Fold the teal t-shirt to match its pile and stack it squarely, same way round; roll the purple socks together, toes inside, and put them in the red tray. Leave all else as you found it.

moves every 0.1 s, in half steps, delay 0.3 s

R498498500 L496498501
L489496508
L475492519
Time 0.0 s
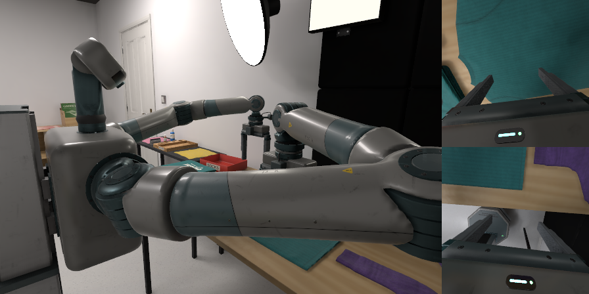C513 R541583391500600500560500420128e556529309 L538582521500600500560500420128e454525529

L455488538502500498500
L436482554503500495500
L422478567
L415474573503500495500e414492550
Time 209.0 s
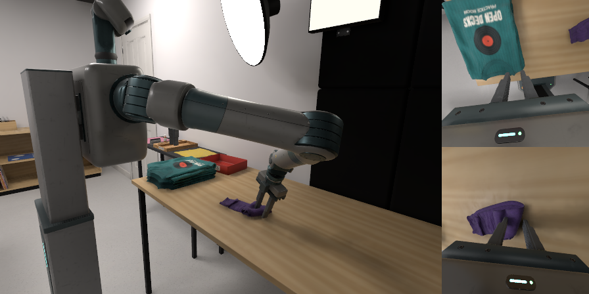C513 R542625485481593533547538420042e554525386 L440569559500600501565501424030e372512609

R496498503500500498494
R496498503
R496498503500500500494
R496498503500500500500
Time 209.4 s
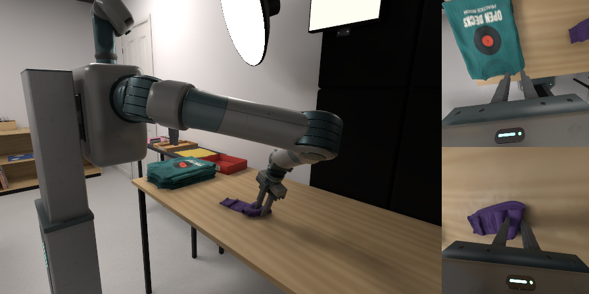C513 R541624485481593532547538420025e554525386 L440569559500600501565501424030e372512609

R496500503500500500494
hold
R498500500500500500495
hold
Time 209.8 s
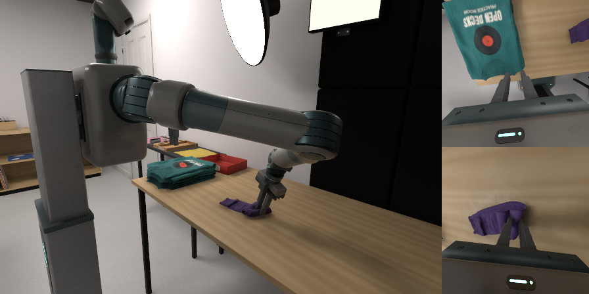C513 R541624486481593532547537420015e554525387 L440569559500600501565501424030e372512609

R498500498500500500497
hold
R498502498500500498497
hold
R498502498500500500497
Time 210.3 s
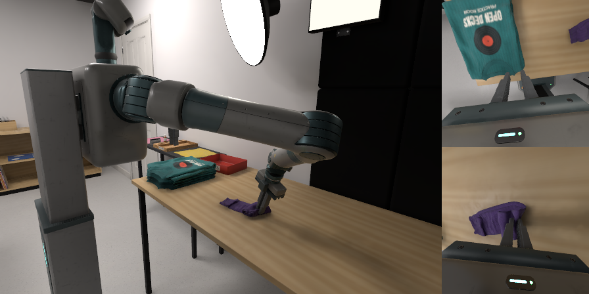C513 R541624486481593532547537420010e554525387 L440569559500600501565501424030e372512609

hold
hold
R499502496
hold
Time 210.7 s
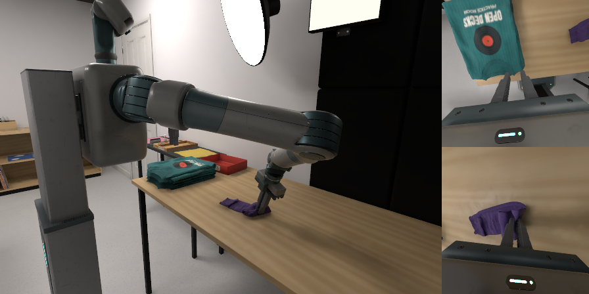C513 R541624486481593533547538420009e554525387 L440569559500600501565501424030e372512609

R499500496498500498500
R497498496493498495500
R497494496486498491500
R496486499477496486500
R496480499470496482500
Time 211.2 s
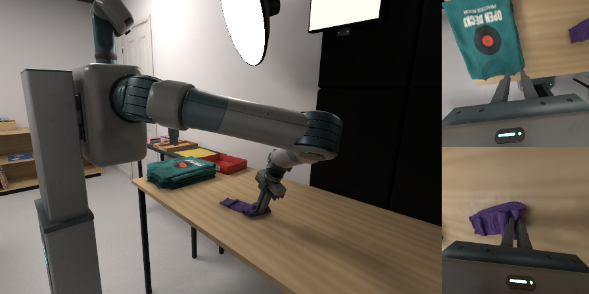C513 R541624486481593532547537420009e554525387 L440569559500600501565501424030e372512609

R496476499465494479500
R498474498463494477500
R496476501462492475500
R494478501462492475500
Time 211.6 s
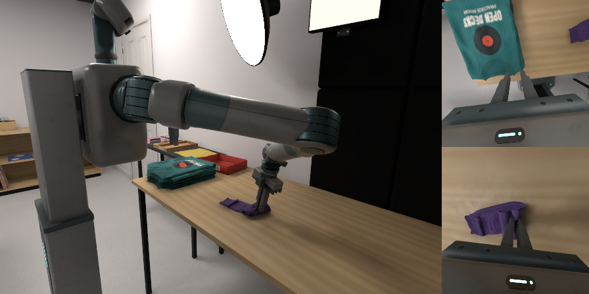C513 R540622486488597520551524417009e556523393 L440569559500600501565501424030e372512609

R493482504462492473500e503476616
R491482506464492473500e498478619
R491482506464492473500e492482620
R491480506464492475500e486482621
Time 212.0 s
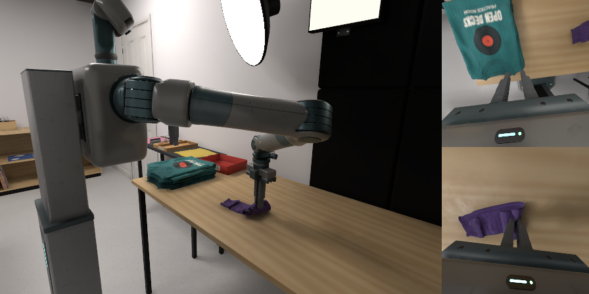C513 R540619486501600499556499417008e558520408 L440569559500600501565501424030e372512609

R491480504464492475500e480488621
R491478506464490475500
R491482506466490472500
R489486506466488472500
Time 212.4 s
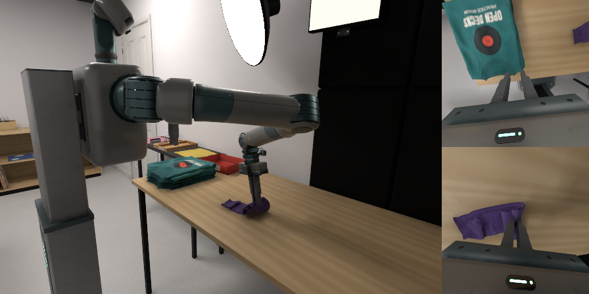C513 R538616487516597480558474422008e557516427 L440569559500600501565501424030e372511609

R489492506467488470497
R487492509469486470500
R486492509469486470500
R486492509470486472500
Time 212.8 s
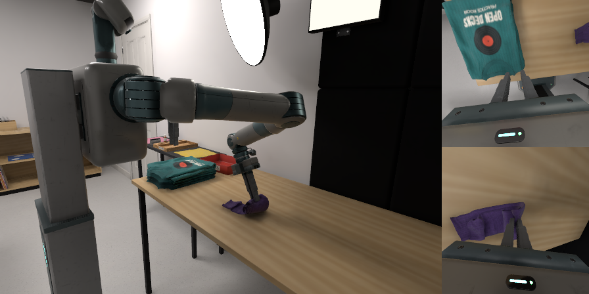C513 R537614489531587463556452433008e552515445 L440569559500600501565501424030e372511609

R486492509470486472500
R486492509470486472500
R487492509474488475500e443516581
R491492506479490480500e451508567
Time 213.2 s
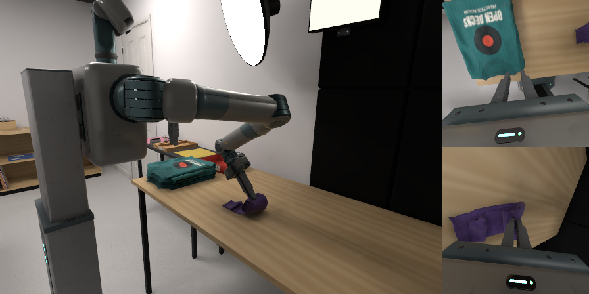C513 R535613490548573452551432447008e545517462 L440569559500600501565501424030e372511609

R495494503487494486500
hold
hold
hold
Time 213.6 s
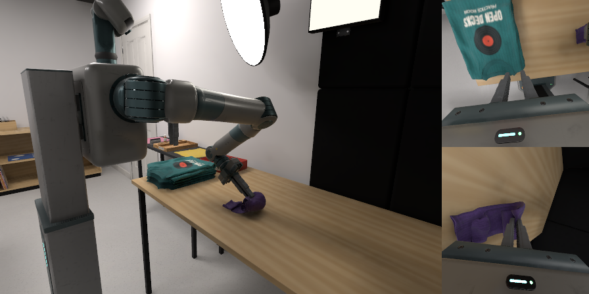C513 R533612492560559446544419461007e536520475 L439569559500600501565501424030e372512609

hold
hold
hold
hold
R501500496
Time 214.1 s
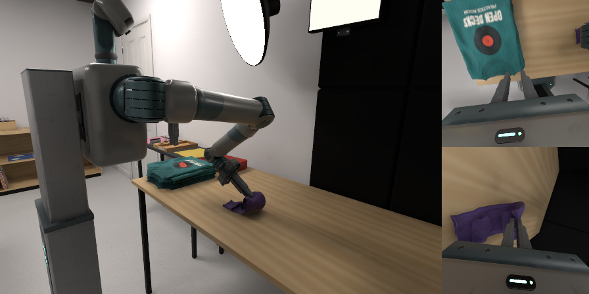C513 R533612492562557446543418463007e534520478 L440569559500600501565501424030e372512609

hold
hold
R499498496
hold
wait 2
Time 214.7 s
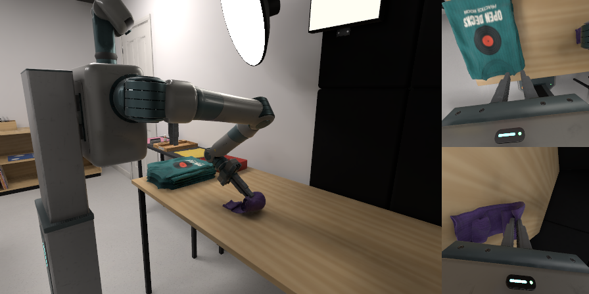C513 R533612492562557446543418463007e534521478 L440569559500600501565501424030e372512609

R498502500497498496500
R496508501492498491500
R495516503487498484500
R491522506484496481500
R486524511
R480526514495494495500
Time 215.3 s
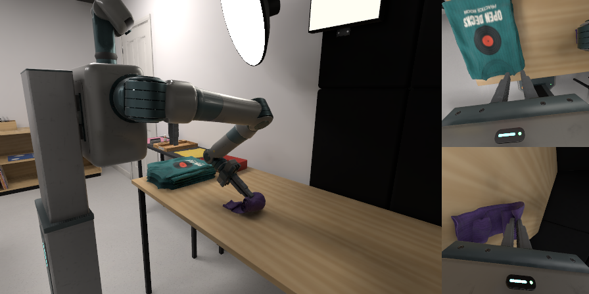C513 R533613492564554445541416465007e533521479 L440569559500600501565501424030e372512609

R477524515502492502500
R473524518507492507500
R469522519510494510500
R468518521511496514500
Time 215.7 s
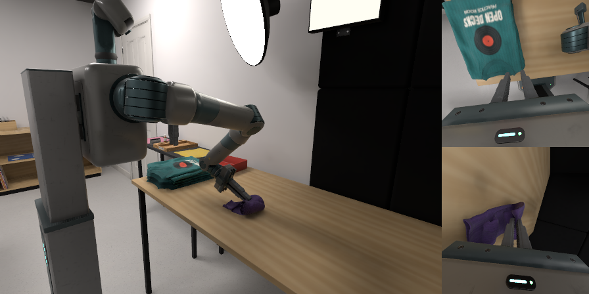C513 R530617494568546443536411471007e526528485 L440569559500600501565501424030e372512609

R471514518511496514500
R477510515509498513500
hold
R495502503503500504500
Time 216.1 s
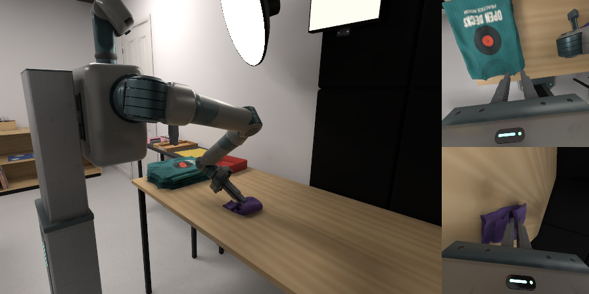C513 R525621498567553448542415468007e524530486 L440569559500600501565501424030e372512609

hold
R498500498
hold
hold
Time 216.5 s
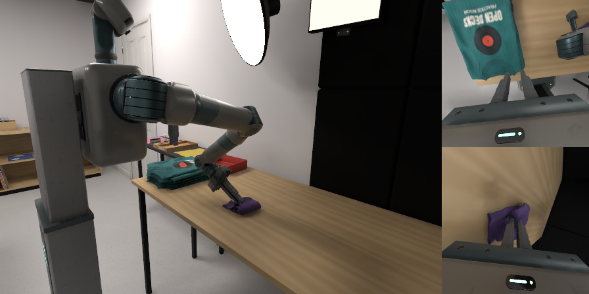C513 R523622500565557450545418466007e525529486 L440569559500600501565501424030e372512609

hold
R493492504502500502517
R484486510505500505500
R471474520509500513500
R466466523514500520500
R473462518520500527500
R484464510525500532500
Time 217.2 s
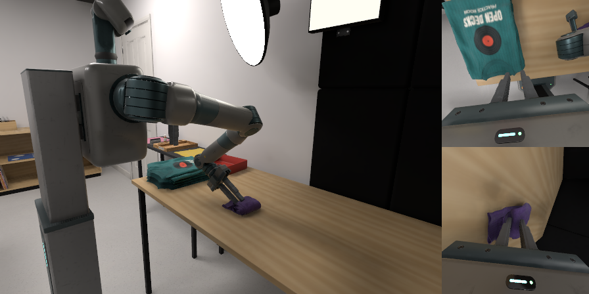C513 R522621500565558451546419465024e524529486 L440569559500600501565501424030e372512609

R493466504528500535500
R498468498528500537500
R501470496530502537500
R505474493530504537500
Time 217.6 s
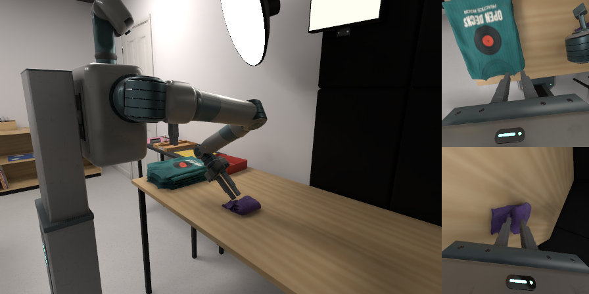C513 R518616504556570457556429458024e530522482 L439569559500600501565500424030e372512609

R510480490530506535500
R514484487530508535500
R517486484530508535500
R517488484530508535500
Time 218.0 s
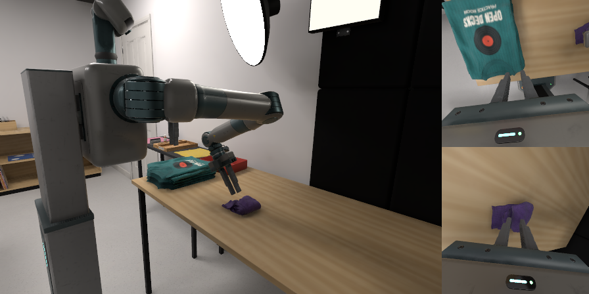C513 R517611504540587470569450447024e542515468 L440569559500600501565500424030e372512609

R517486484530508535500
R517486484530508535500
R516488487524508530500
R512490489519506523500
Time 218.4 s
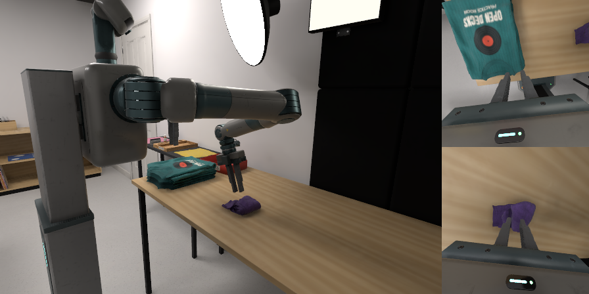C513 R520609502521596483574473438024e552512448 L440569559500600501565500424030e372512609

R507492493513504514500
hold
hold
hold
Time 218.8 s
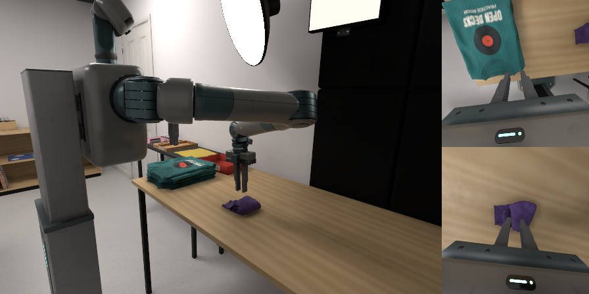C513 R523607500503600497573496432024e557513429 L440569559500600501565501424030e372512609

hold
R508506490508502509521
R517514482515504515500
R523522475521506522500
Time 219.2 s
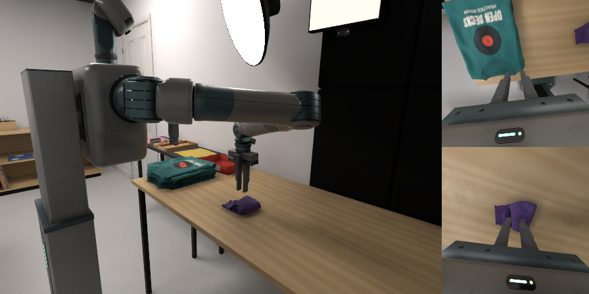C513 R523607499500600500573500432024e557514426 L440569559500600501565501424030e372512609

R527524472523506524500
R527524472526506525500
R527522474525508523500
R527522474525508523500
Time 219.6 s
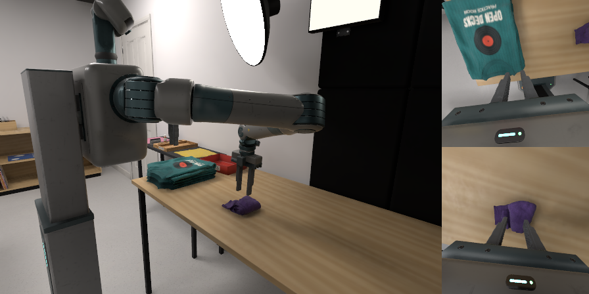C513 R525609498493600506571509431045e558516417 L440569559500600501565501424030e372512609

R526524476523506522500
R519532482517504515500
R510542490
R503548495e496522501
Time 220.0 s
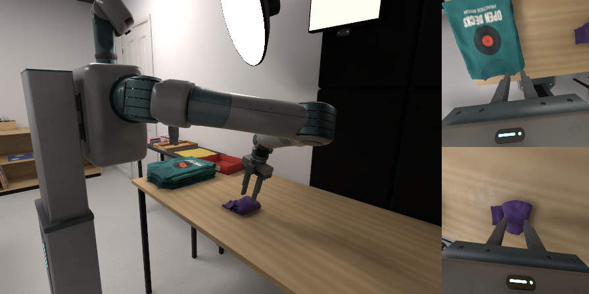C513 R530613493480596520566528431045e557521400 L440569559500600501565501424030e372512609

R500548498
R498536498
hold
hold
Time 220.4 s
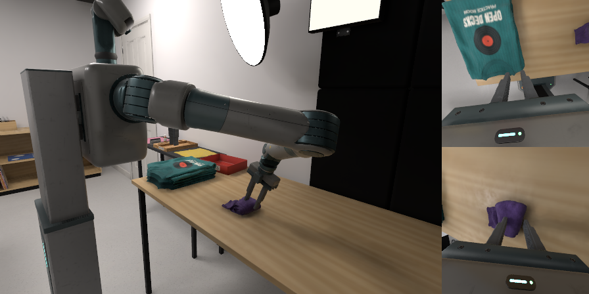C513 R532619491474593528563538432045e555525394 L440569559500600501565501424030e372512609

hold
hold
hold
hold
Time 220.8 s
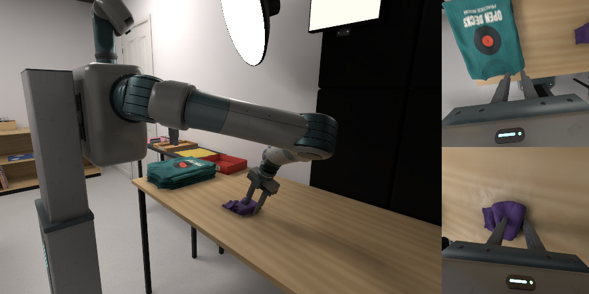C513 R532624491474593528563538432045e555527394 L440569559500600501565501424030e372512609

R498500500
hold
hold
R498498500
hold
hold
hold
R498500500
hold
R498502500
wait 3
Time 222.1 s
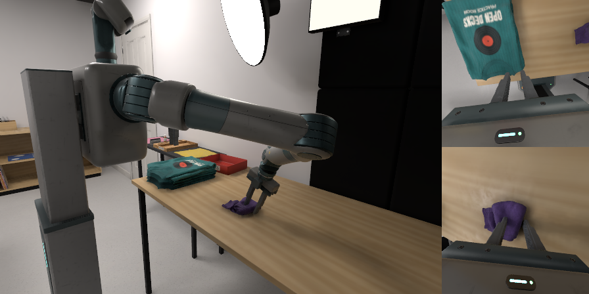C513 R532624492474593528563538432045e555527395 L440569559500600501565501424030e372512609

R498502498
hold
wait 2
R498500500500500500494
R498498500
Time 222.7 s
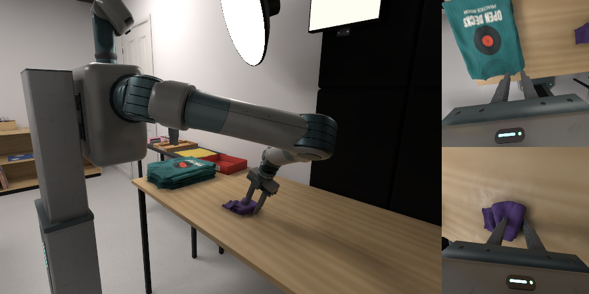C513 R532624492474593528563538432045e555528395 L440569559500600501565501424030e372512609

R496498501
R496498503
R495498503
R495498503
R495498503500500500494
hold
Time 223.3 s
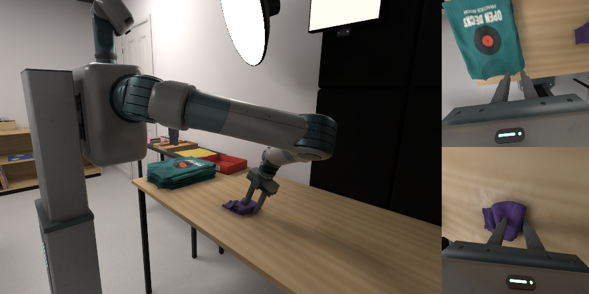C513 R532624492474592528563538432039e555528395 L440569559500600501565501424030e372512609

R496498501500500500494
R496500501
R496500501500500498494
hold
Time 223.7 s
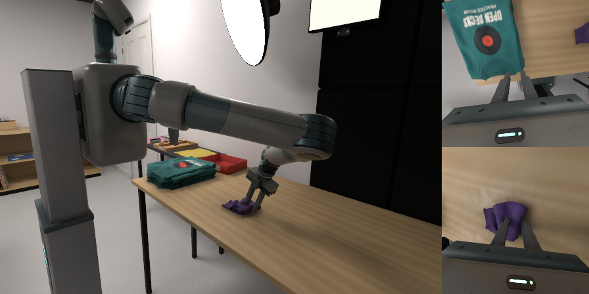C513 R531624493474592528563538432028e555528396 L440569559500600501565501424030e372512609

R498502498500500500494
hold
R500502498500500500494
hold
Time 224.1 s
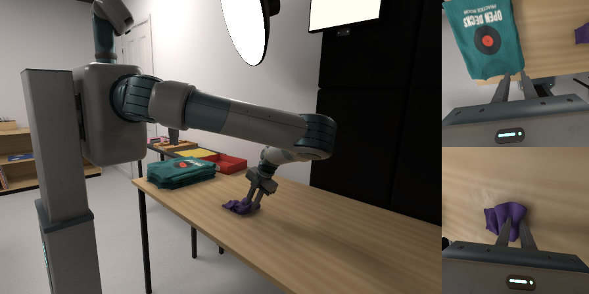C513 R531624493474593528563538432018e555528396 L440569559500600501565501424030e372512609

R498502498500500500495
hold
R498502498500500500496
hold
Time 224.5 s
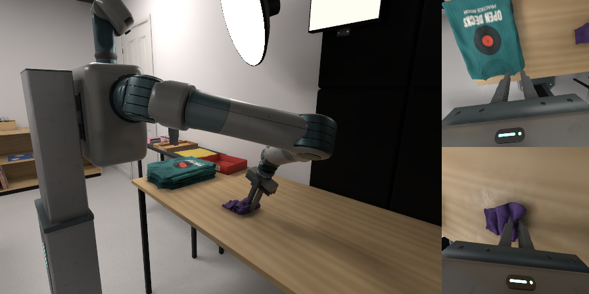C513 R531624493474592528563538432011e555528396 L440569559500600501565501424030e372512609

hold
R498500498495500497500
R498496498490500492497
R496492499482498483500
R496486499475498477500
R496480499470498473497
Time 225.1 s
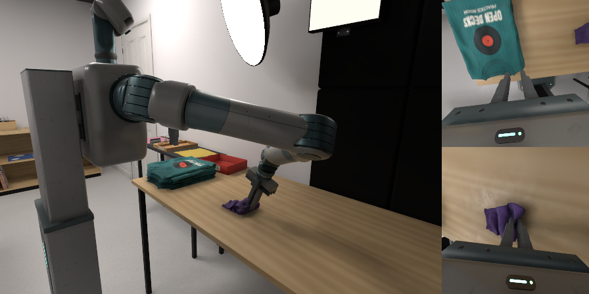C513 R531624493474592528563538432010e555528396 L440569559500600501565501424030e372512609

R498478500469498470500
R498476500469496470497
R496480503469496468500
R495482503469496470500
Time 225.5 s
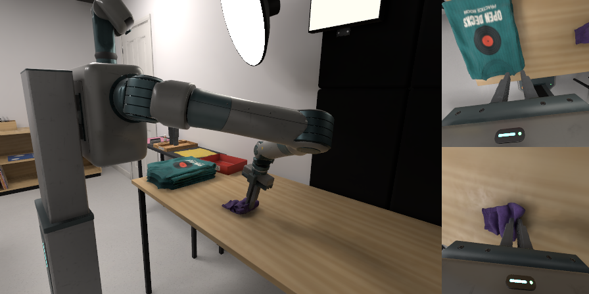C513 R530622493484597517566523429010e557525404 L440569559500600501565501424030e372512609

R493482504469494470500
R492482502469494468497
R493480504469494468500e480478621
R493480504469494468500
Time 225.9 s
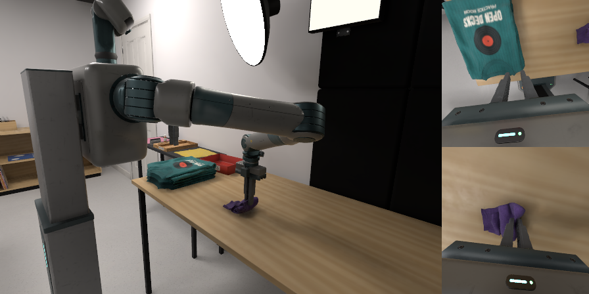C513 R530619493500600500570499428010e557521419 L440569559500600501565501424030e372512609

R493478504469494470500
R492482502469494470500
R493484504471494467500
R491486504471494467500
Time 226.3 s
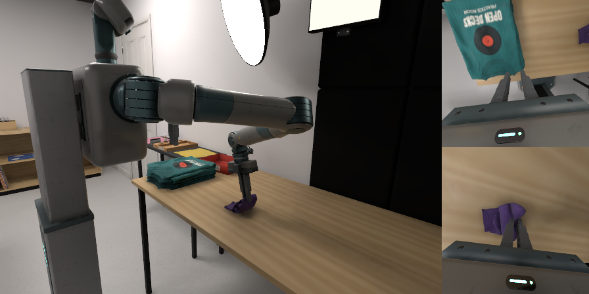C513 R529616494518597483570475433009e554518437 L440569559500600501565501424030e372512609

R491488504471494467500
R491488504473494467500
R491490504473494467500
R489488504473494467500e436510597
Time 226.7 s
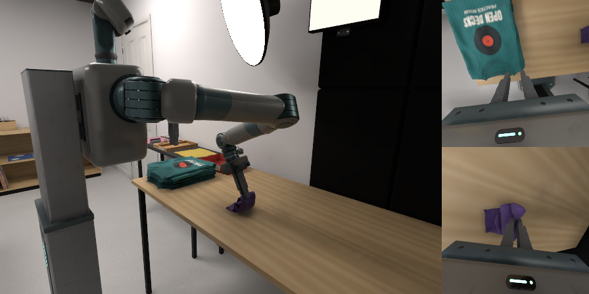C513 R528614495535588468565452441009e548517455 L440569559500600501565501424030e372512609

R489488504473494467500e429498600
R489490504473494467500e424502597
R489492506473494467497e417508595
R485498507473496467500e409518592
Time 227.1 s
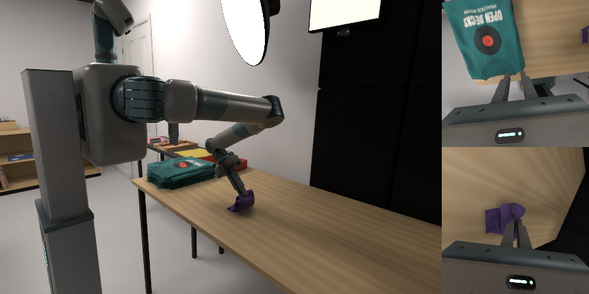C513 R526613496552574457557433452009e539519470 L440569559500600501565501424030e372512609

R484500510473496467500e404528587
R480506512478496472500e418538566
R477512515486496480500e434542546
R471518516494496491500
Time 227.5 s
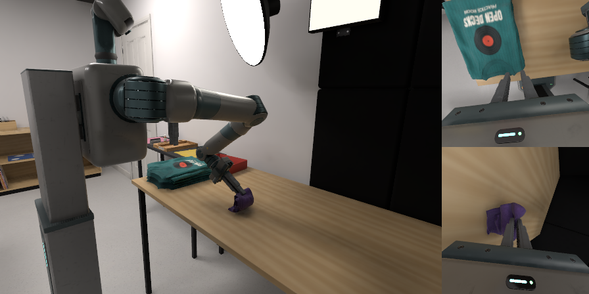C513 R524612497565555448544417466008e527519486 L440569559500600501565501424030e372512609

R469522517500494498500
R467526517503494505500
R467528519506492509500
R466528521511492514500
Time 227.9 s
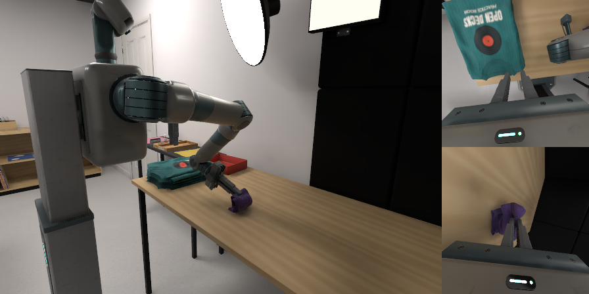C513 R521613500572541445533409475008e515525495 L440569559500600501565501424030e373511609

R464526522514494518500
R465522519514494518500
R471516516512496518500
R480510510
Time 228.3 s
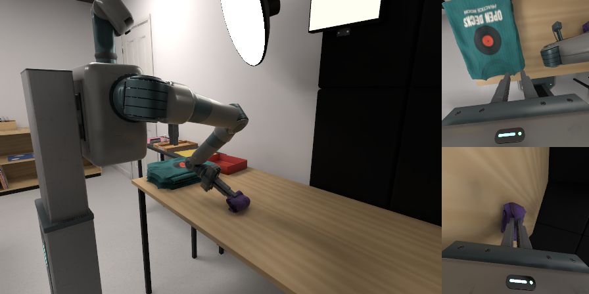C513 R515618503573546449538411474008e512528497 L440569559500600501565501424030e373511609

hold
R496502501503500504500
hold
hold
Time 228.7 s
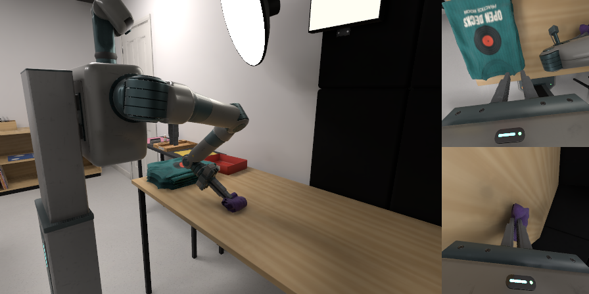C513 R510621506569555454546417470008e512527496 L440569559500600501565501424030e373511609

hold
hold
hold
R501500496
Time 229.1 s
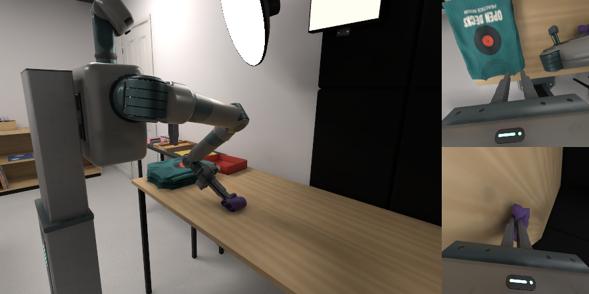C513 R510621507568557454547418469008e513527496 L440569559500600501565501424030e373511609

hold
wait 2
R492492502502500502518
R483484508503498505500
R471472516509498513500
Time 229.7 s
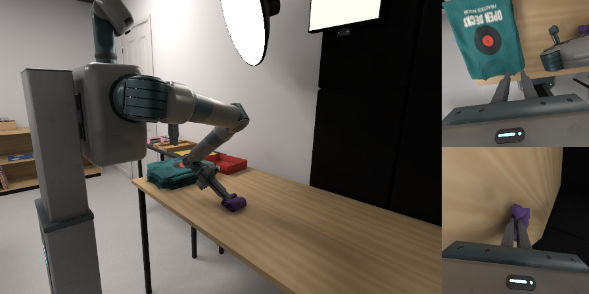C513 R510622507568557454547418469008e513527496 L440569559500600501565501424030e373511609

R464462522514500520500
R471458516520500529500
R481458508523500534500
R492460502524500538500
